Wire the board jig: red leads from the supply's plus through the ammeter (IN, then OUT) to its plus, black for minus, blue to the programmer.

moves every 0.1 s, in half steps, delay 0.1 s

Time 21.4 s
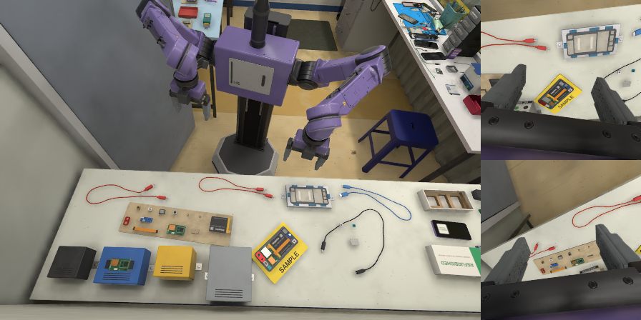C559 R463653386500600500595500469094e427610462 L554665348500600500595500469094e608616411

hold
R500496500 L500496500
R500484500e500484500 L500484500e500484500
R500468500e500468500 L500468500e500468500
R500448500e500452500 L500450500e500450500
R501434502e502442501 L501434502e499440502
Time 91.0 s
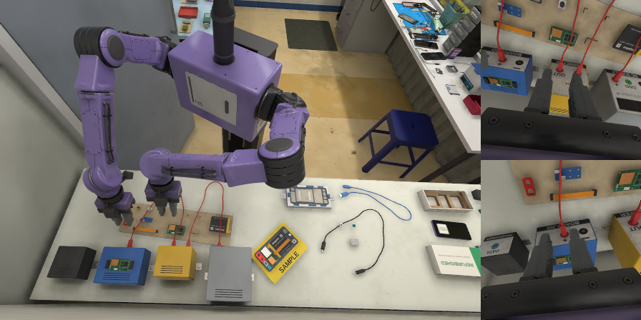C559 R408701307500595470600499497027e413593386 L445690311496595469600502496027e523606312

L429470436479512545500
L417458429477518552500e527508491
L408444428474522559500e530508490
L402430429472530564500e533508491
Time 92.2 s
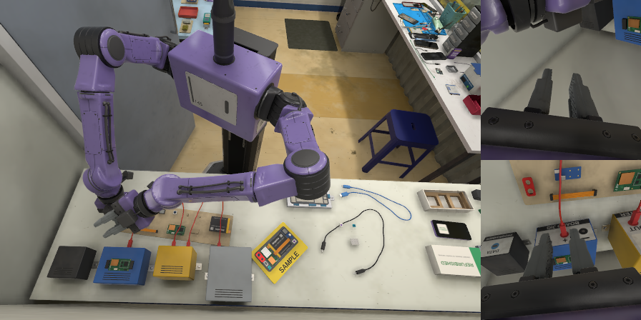C559 R408701307500595470600499497027e413593386 L410659292412539473547562437027e538611308

L541474584459592509500
L564502582456590497500e555530496
L583526571451586486500e553530498
L600546554448580477500e552526500
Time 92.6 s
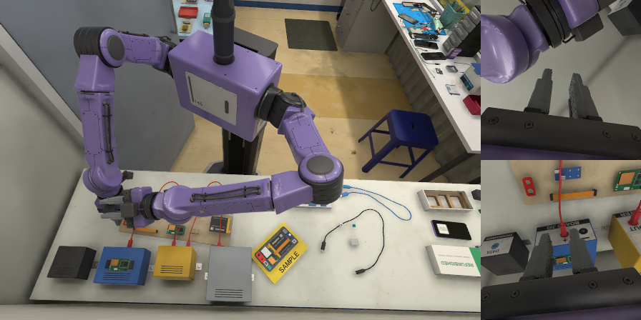C559 R408701307500595470600499497027e413593386 L414653304405530510506548413027e547615307

L612564532446574469500e548526502
L622578508446564463500e546528502
L629584486447556458500e545524504
L630584467449548456500e541522506
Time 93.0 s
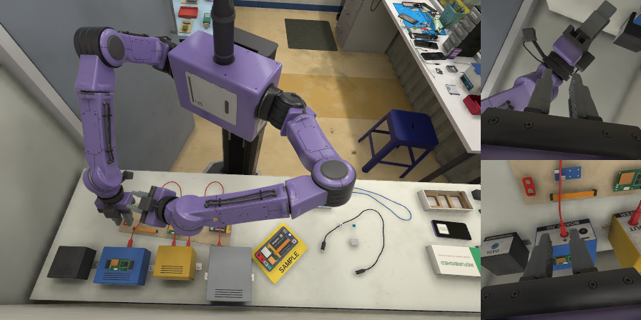C559 R408701307500595470600499497027e413593386 L429661311420549535473524407027e554619307

L628580451450540453500e535520505
L621570442453532455500e531514506
L614562438457524458500e529512507
L601548437463518462500e524512506
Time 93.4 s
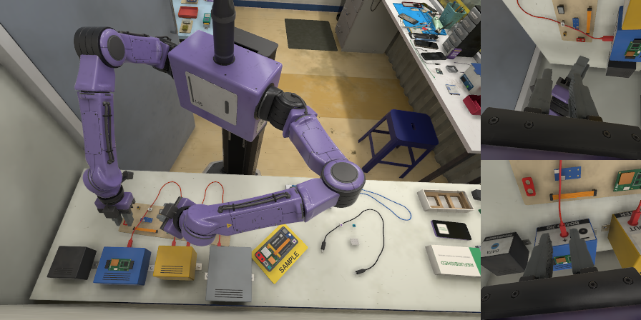C559 R408701307500595470600499497027e413593386 L449673305443574535456508411027e561623308

L586538444468514467500e516508504
L568528453476510471500e511504503
L549520466482506480500e507502502
L530510480488504487500e504504501
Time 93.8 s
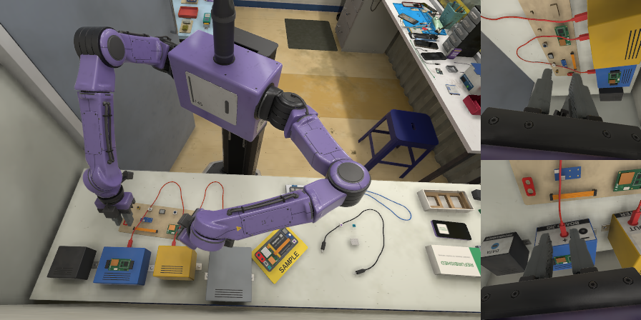C559 R408701307500595470600499497027e413593386 L463680296460588525449501414027e564624309

L516504490e504504501
Le500502500
hold
hold
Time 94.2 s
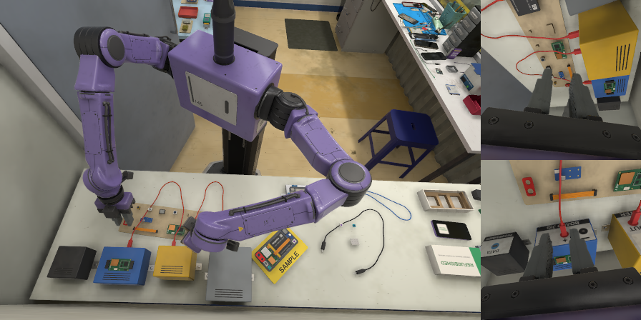C559 R408701307500595470600499497027e413593386 L467681294466592521448500415027e565625309

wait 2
R502500501
R508502506502504499500e498498501
R518506512505508497500e496500501
R527508522510514491500e490502501
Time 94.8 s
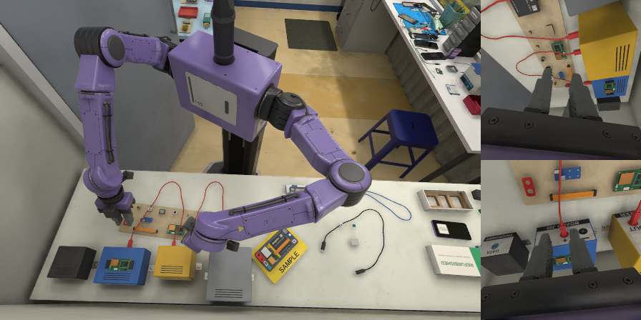C559 R408701307500595470600499497027e413593386 L467681294466592521447500415027e565625309

R537512531515520488500e488504501
R546512539519526487500e485504504
R552512546524532487500e482504503
R555508551526538489500e480506503
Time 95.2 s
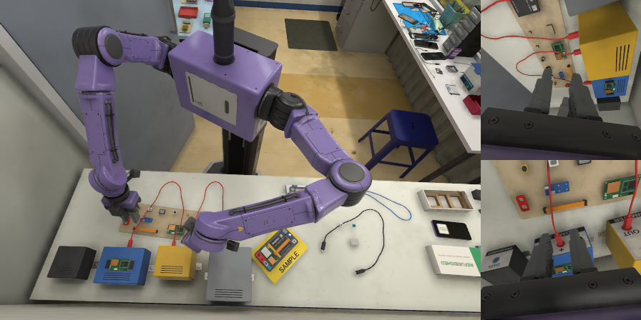C559 R413702311502597477599495487027e412593386 L467681294466592521447500415027e565625309

R556504555527542491500e476506504 L500500500
R552500556528546495500e475508507
R548494555525550501500e473508507
R543486553522552506500e471510508
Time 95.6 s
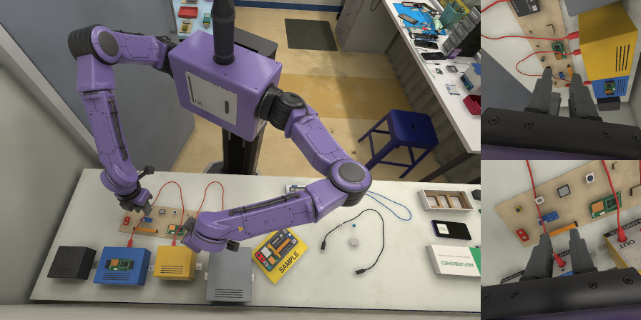C559 R421703319504599490594493466027e409594387 L467681294466592521447500415027e565624309

R535480546518556512500e471508508
R527472538512556515500e472508510
R519468530507558519500e472510510
R512462522500556523500e472510510
